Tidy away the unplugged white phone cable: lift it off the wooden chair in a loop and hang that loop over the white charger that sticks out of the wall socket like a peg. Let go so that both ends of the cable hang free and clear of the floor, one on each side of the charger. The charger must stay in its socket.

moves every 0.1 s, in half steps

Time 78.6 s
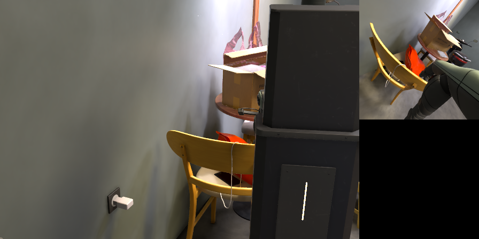C521 R582679652500600500515500599115t519487648i527625649m505626650r484626645e592680560

hold
Rm500498500
Ri497500500m500477498r500488501
Ri495500500m501448482r500451492
Ri493500499m502435455r502429465
Rm502452449r503438437
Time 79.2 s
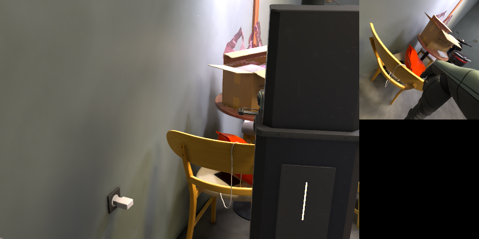C521 R582679652500600500515500599087t519487648i521623649m506564620r484564626e592680560

Rm502478463r503470443
Rm501495485
Rm501498492r500500491
Ri499500500m500500494r500500498
R498500501500498500500t500503501i500497500
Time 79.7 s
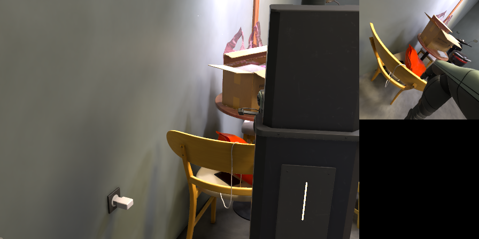C521 R582679652500600500514500599080t520487647i520620650m508553591r486548580e592680560

R496500501502496499500t500507501i500494500m500500498
R494500502504492495500t500510501i500491500
R491500502505488494500t500511501i500491500
R485502504507482492500t500511500i500490500
R481502505509476488500t500511500i500489500
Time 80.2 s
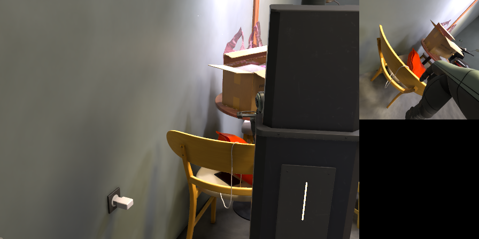C521 R579679653506600505502495600058t520502649i520606650m508553590r486548580e592680558

R479502506510474487500t500510500i500489500
R476502506512470486500t500510500i500489500
R475502507513468485500t500510500i500489500
R475502507512468486500t500509500i500489500
R476504506511468484500t500509500i500489500
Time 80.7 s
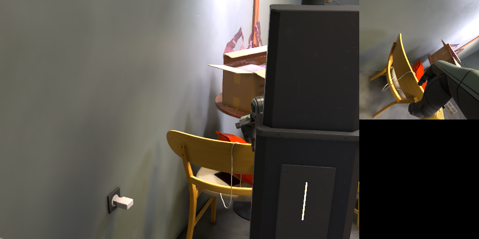C521 R573679655516597518474487596037t520516649i520591650m508553590r486548580e593680553

R478504507513468485500t500510500i500495500
R476504508512468486500t500510500i500496500
R476506508512468486500t500502499i500495499
R478510507512470486500t501510498i502485497m500500497r500501497
R478510507512470486500t500501500i500499500m499500500r501500500
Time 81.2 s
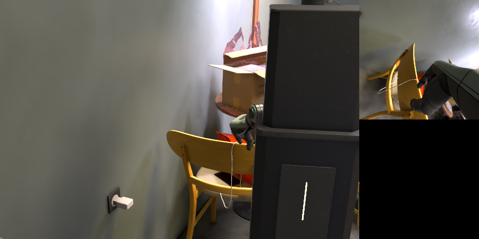C521 R567681658523590536442483580017t520528648i521576649m508552588r486549578e595680548

R479510509513468485500t500503500i500499500m500500501r501500500
R479512509513468485500t499499501i499508502m500500502r500500502
R479514509512468486500
R479514509512468486500
R479512509512470486500
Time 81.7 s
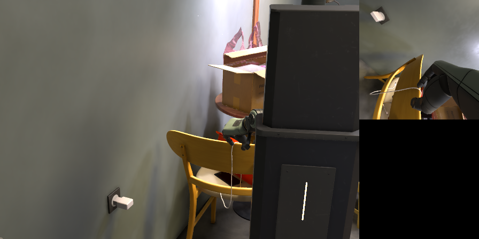C521 R560684662523581554418486556020t519529649i520583651m508552590r487549580e595680545

R482512509510472487500
R485510507507476489500
R489508506505482491500
R491504505505486494500
R494502502505490496500
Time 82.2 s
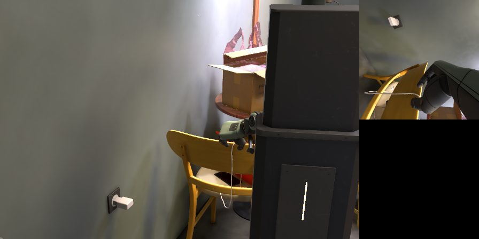C521 R557686664519576562409491540020t519529649i520583651m508552590r487549580e595680545

R498502501
hold
hold
Rt500502500i500498500
R500504503
R499508508t500506499i500494499m500500499r500500499
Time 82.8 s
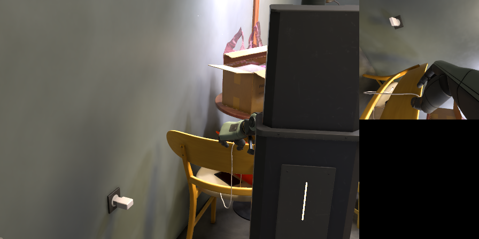C521 R557687664519575563408491538018t520530649i520582651m508552590r487549580e595680545

R498514517t500502500i500497500m499500500
R499522521t500502499i500496499m499500500
R501526524t501506499i501493499m500500498r500500498
R501524524t500499500i500499500m501500500r500500501
R500520520t500500501i500502500
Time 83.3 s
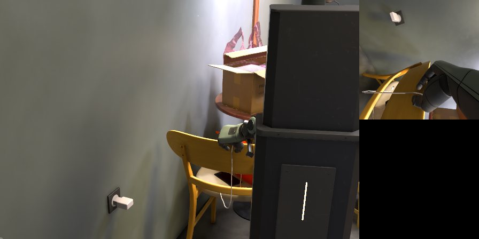C521 R557693671519575563408491538010t520535648i521576650m508552588r487549579e594680548

R502516516i500501501
R503512510t499503500i500496500
R501506504t500506500
R501502502t500506500i500494500
Rt500505500i500495500
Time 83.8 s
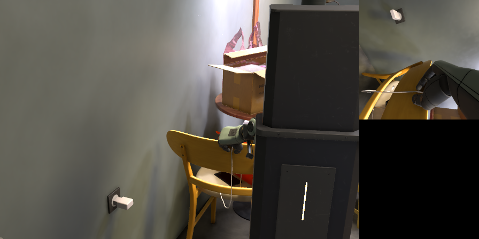C521 R557695673519575563408491538005t520538649i521573650m508552589r487549580e594680549

Rt500505500i501495500
Rt500505500i501494500
Rt500505500i501495500
Rt500505500i501495500
Rt500505500i501494500
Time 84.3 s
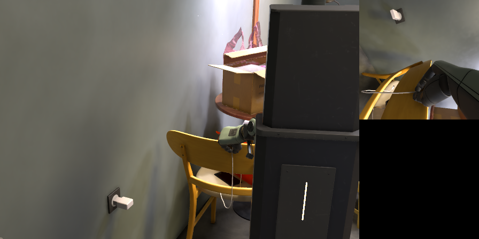C521 R557695673519575563408491538000t520545649i522565651m508552589r487549580e594680549

Rt500506500
Rt500507499i501494498
Ri500498499
Rt500510497i501492497r500500499
Rt500515495i501488496m500500497r500500496
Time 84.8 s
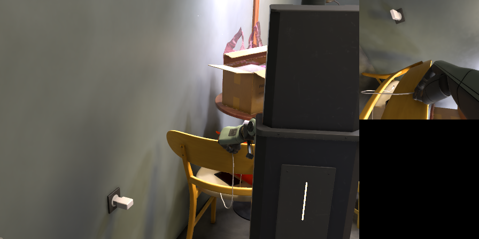C521 R557695673519575563408491538000t520546650i523562650m508552589r487549580e594680549

Rt501519494i503484494m500500496
Rr500500496
Rm500500496r500500497
Rm500500496r500500497
Rm500500496r500500497
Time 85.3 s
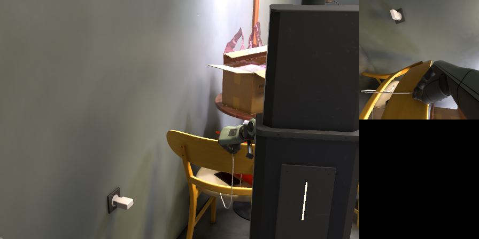C521 R557695673519575563408491538000t522547650i525561650m508552583r487549574e594680549

Rm500500496r500501497
Rm500500496r500501497
Rr500501497
R500496500m500501497r500501497
R499486498r500501497
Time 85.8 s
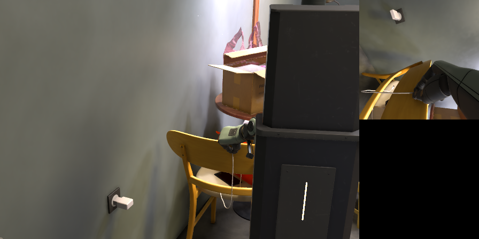C521 R557694673519575563408491538000t522547650i525561650m508553577r487550569e594680549

R499470498m500501498r500501498
R500450497r500501499
R500432497498498501500
R500416500
R502404503499496506500
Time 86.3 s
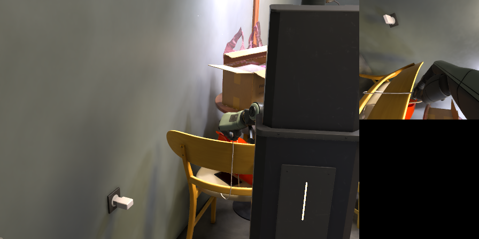C521 R557677672517576563407490536000t522547650i525560650m508554576r486552568e592680556

R503402500497492510500
R503396500497490510500
R504394502499490511500
R502394503497490512500
R502394503495490514500
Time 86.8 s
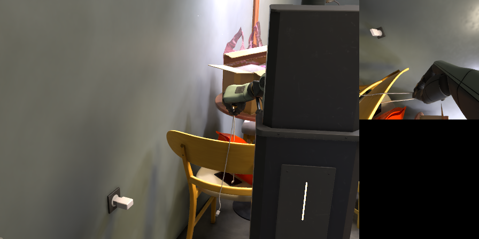C521 R557648672502578563406480528000t522547650i525560650m508554576r486552568e590678579

R504392502495490514500
R504392502497490512500
R504394502497490512500
R504394502497490512500
R502394503497488515500
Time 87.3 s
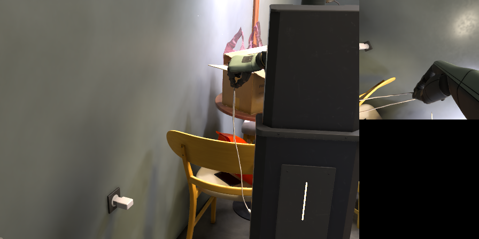C521 R557619672487579560407469520000t522547650i525560650m508554576r486552568e593665610

R502394503497488515500
R505394504497490512500
R504394502497490512500
R503396500498490514500
R502396503498490514500
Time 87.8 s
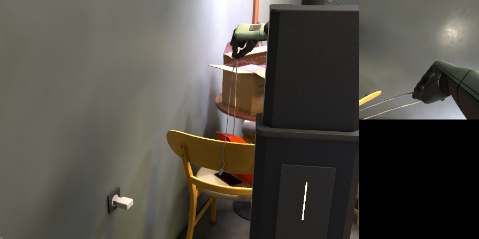C521 R557589672471577556410458511000t522547650i525560650m508554576r486552568e602643634

R502402503498490514500
R504414502499490511500
R503432500499492508500
R501456502499496506500
R498476501501498504500
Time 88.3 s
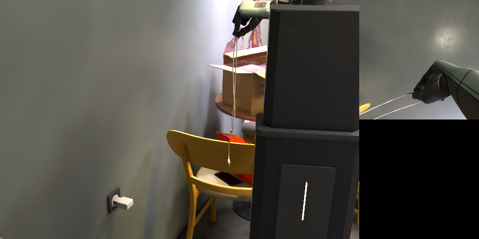C521 R557570673461576553413451506000t522547650i525560650m508554576r486552568e608626645

hold
hold
hold
hold
hold
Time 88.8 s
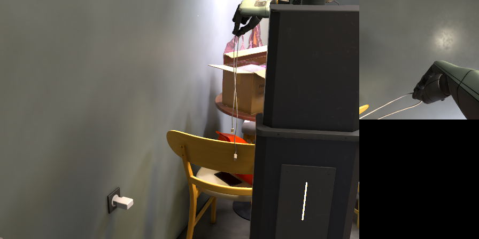C521 R557570673460575553413450505000t522547650i525560650m508554576r486552568e608625645

hold
hold
hold
hold
hold
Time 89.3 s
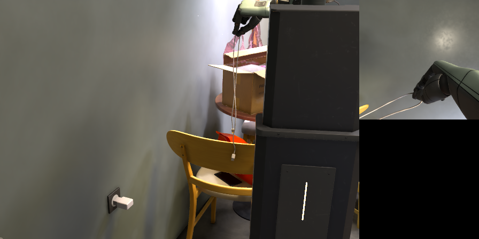C521 R557570673460575553413450505000t522547650i525560650m508554576r486552568e608625645

R496498498
R490498497
R482498493498500501500
R475498491
R469502489497498500500
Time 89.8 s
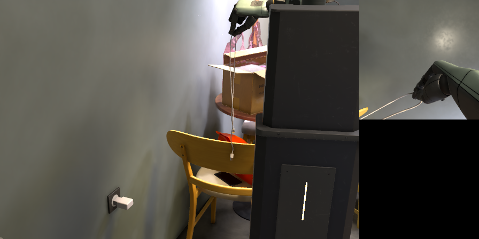C521 R553570671460575552414450506000t522547650i525560650m508554576r486552568e605625646

R463508485t499515495i500490496
R459516486498498501500t498511497i499493498
R456522486498496501500m500500501r500500501
R451530482497496500500m500500502
R448538479496496501500r500499502
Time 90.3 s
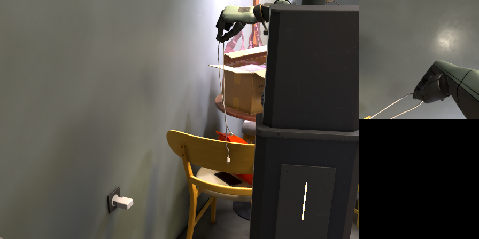C521 R540576666458577549413450504000t520547650i523561650m508554577r486552568e593630644

R444546480496496501500
R441554480496494501500m500500501
R440564478496494501500
R443572478494494502500
R447580480494494502500
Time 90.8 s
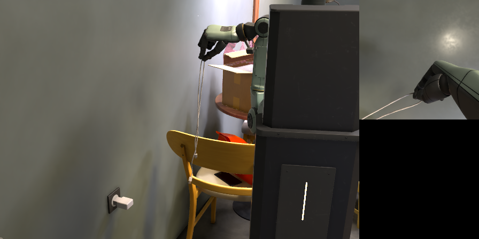C521 R524594661455578543414449502000t520547650i523561650m508554578r486551570e580645632

R451586482496494501500
R452592484494494499500
R452594484493494501500t500511496i501491497
R452594484494494502500
R454594483494494502500t500513496i502490497m500500499r500500499
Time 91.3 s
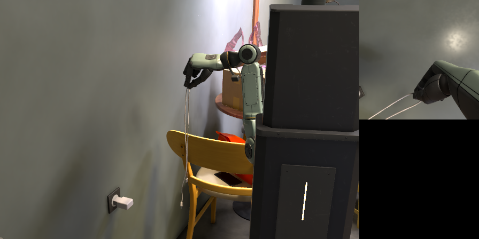C521 R510620656452581535414449500000t520547650i523561650m508554578r486551570e576664609

R455594484494494502500t500514496i502489496m500500498r500501499
R454594483496494501500t500516495i502488495r500501498
R454594483496496501500t500514496i502488496
R452594484494496502500t500514495i502486495
R453594486494494502500t501515495i503484495
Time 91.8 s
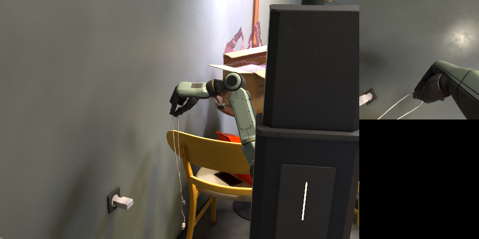C521 R498644651450582529414448499000t520548650i523562650m508554577r486552568e578674587

R455594484494494502500t501517494i503484494m500501499
R454594483494494502500
R452594484496494501500
R453594486496494501500
R453594486494494502500
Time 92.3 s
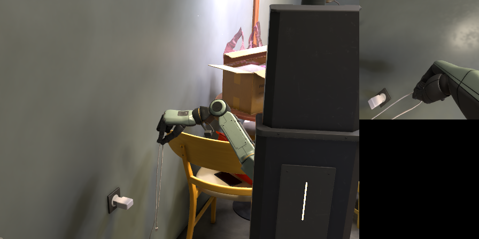C521 R483674646448583520415448497000t522547650i525560650m508555576r486552568e580678575

R453590486495496504500
R456586486495496504500
R459580486494496502500
R463574488496496501500
R467564490497496502500
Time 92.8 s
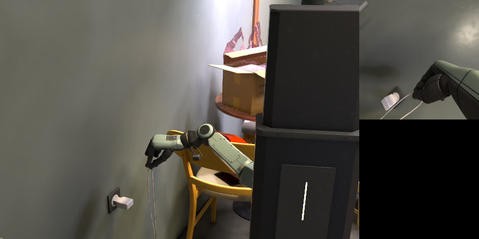C521 R473695642447583515416447496000t522547650i525560650m508555576r486552568e580678572

R469554493497496502500
R475546494
R479540493497498500500
R482534493497498500500
R486526495498498501500t499517494i500487495
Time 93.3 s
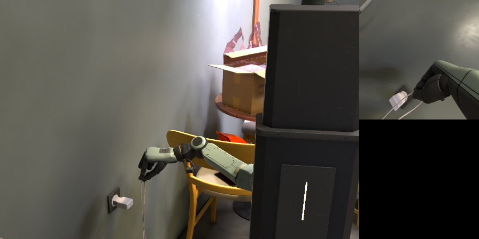C521 R465709640446583511416446495000t522547650i525560650m508555576r486552568e577678574

R490518497t498513496i499491497
R494510499t498511497i499493498m500499501
R497504500m500499502r500500501
Rt500511497r500499502
Rm500500502
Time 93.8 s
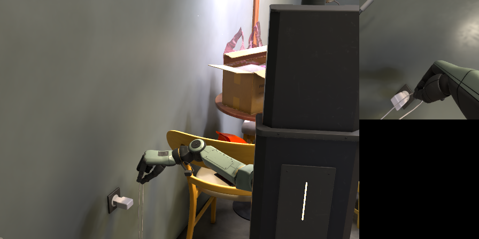C521 R464711639445583510416446494000t520548650i522563650m508554577r487551569e576677575

hold
hold
hold
hold
hold
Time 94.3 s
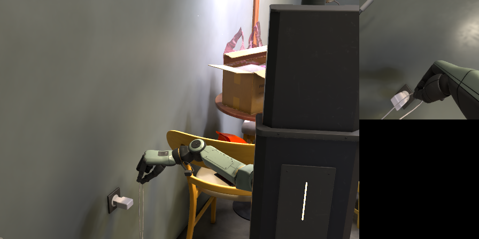C521 R464711639445583510416446494000t520548650i522563650m508554578r487551570e577677575

hold
hold
hold
hold
hold
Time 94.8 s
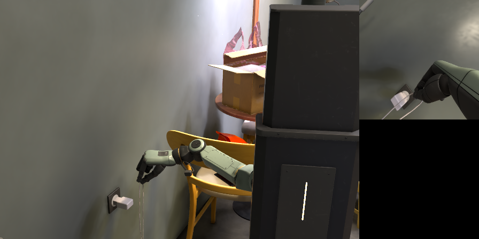C521 R464711639445583510416446495000t520548650i522563650m508554578r487551570e577677575

hold
hold
hold
hold
hold
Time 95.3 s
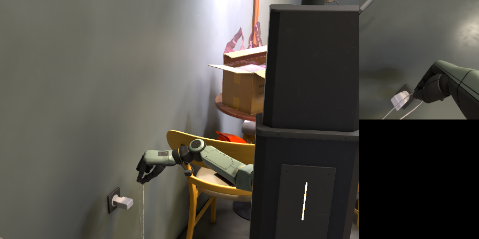C521 R464711639445583510416446494000t520548650i522563650m508554578r487551570e577677575

hold
hold
R496500501
R488502504
R478502507
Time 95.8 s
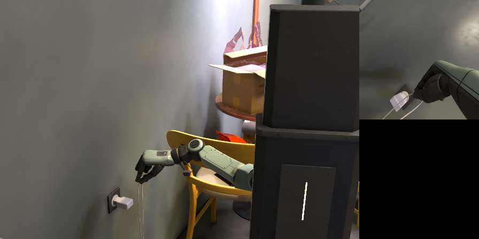C521 R463712640445583510416445494000t520548650i522563650m508554578r487551570e576677575

R469502509
R460502511
R457504510
R461504502i502490497
R467504490500504500500t500512496i502489496m500500499
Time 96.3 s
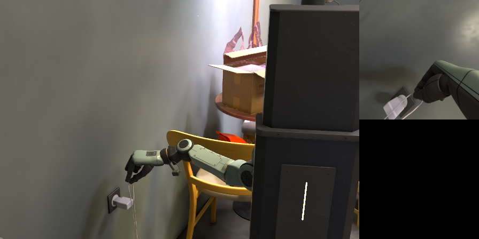C521 R452713642445583510416446495000t520548650i523562650m508554578r487551570e568674581

R474506472498506501500t500511497i502490497r500501499
R477506460498506501500t500511497
R479506453500506500500
R480506455501508502500m500500501r500499501
R478510462500510503500
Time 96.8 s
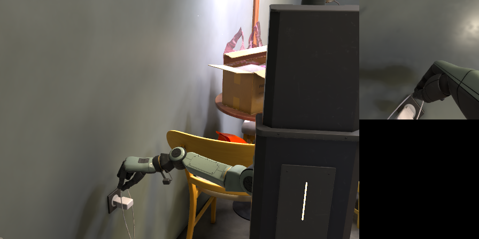C521 R445715631446583513416445501000t520548650i523562650m508554578r487551569e569676575

R475512474498510501500
R475516491498512501500
R479520506498512501500
R491522517498512501500
R504520528500512500500
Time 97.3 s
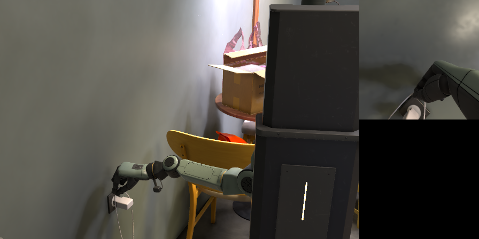C521 R440720631447583518418445512000t520548650i523562650m508554578r486550570e566675574

R513522533500512500500
R519524534500512503500
R519526528498508501500
R514524522500506500500
R509520511
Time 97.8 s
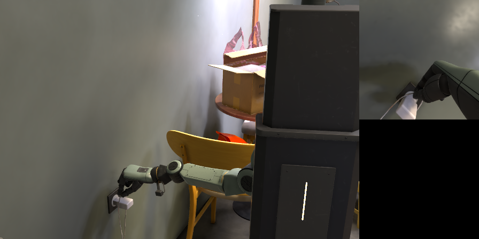C521 R444727639448582522419444518000t520548650i523562650m508554578r486550570e567675575

R505518504500502500500
R503512500
R502508499
hold
hold
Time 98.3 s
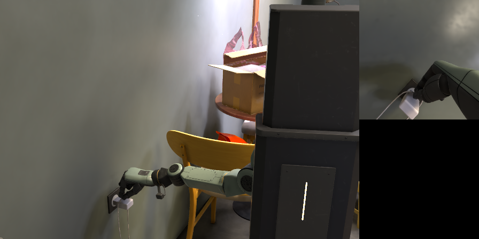C521 R445729639448582522419444519000t520548650i523562650m508554578r486550570e566675576

hold
hold
hold
hold
R500500500
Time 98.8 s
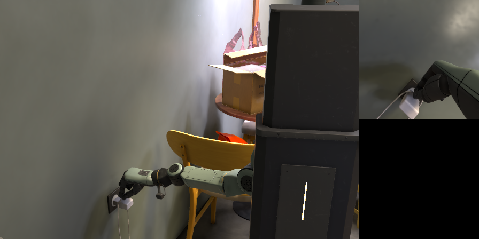C521 R445729639448582522419444519000t520548650i523562650m508554578r486550570e566675576

hold
hold
Rt500505498i500497499m500499502r500500502
Rt500493499i498512502m500499506r500499506
Rt500484499i497519500m500500507r500499507
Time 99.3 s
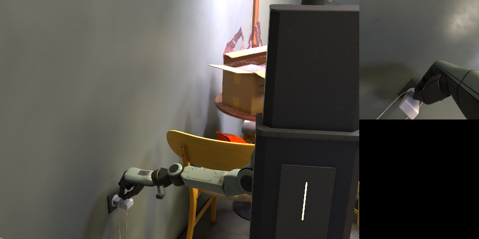C521 R445729639448582522419444519000t519544650i522564651m508553582r487550573e566675576

Rt500482499i497522501m499500507r500499507
Rt500485499i497518499m499500506r500499505
Rt500488499i499508498m500500503
Rt500490500i500501499m500500502
Rt500491500
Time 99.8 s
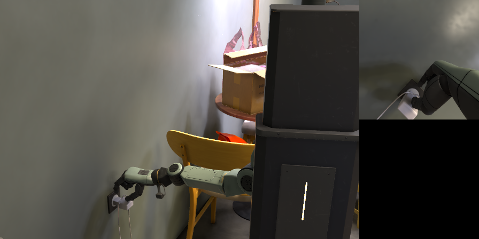C521 R445729639448582522420444519018t519531647i520584650m508553589r487548580e566675576

Rt500491501
hold
R502502499t500492502
hold
R502502499
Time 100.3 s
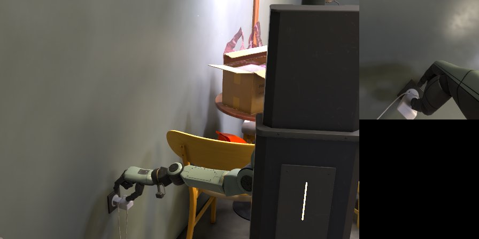C521 R445728639448582522420444519021t520528648i520583650m508553589r487548580e566675576

R502502499t500491502i499502500
R505498496t500489501i499505500
R509492495t500489501
R515482493
R519470492
